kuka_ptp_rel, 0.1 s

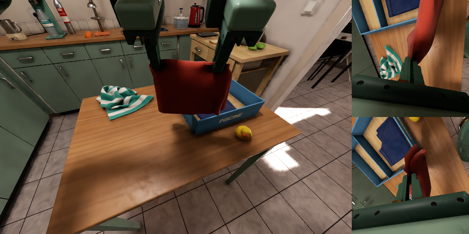R joints 133 23 -73 100 -132 138 116, 501 -75 293, 30 0 -95, -95 -1 -30, 7. L joints 134 21 -75 98 151 -136 39, 507 65 293, 31 -1 -95, -95 2 -31, 3. Torso joints 166. Base. Head 3 46. Camera 230 5 397, 70 4 -72, 5 -100 0

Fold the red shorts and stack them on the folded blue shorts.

R: PTP_REL {A1 0.04, A2 -0.15, A3 -0.04, A4 -0.09, A5 -0.02, A6 0.02, A7 0.02}
R: GRIP(4.0)
L: PTP_REL {A1 -0.03, A2 0.15, A3 0.04, A4 0.12, A5 0.01, A6 0.01, A7 -0.02}
L: GRIP(0.0)
SET_base({forward 9.3, left -24.4, turn_left 1.47})
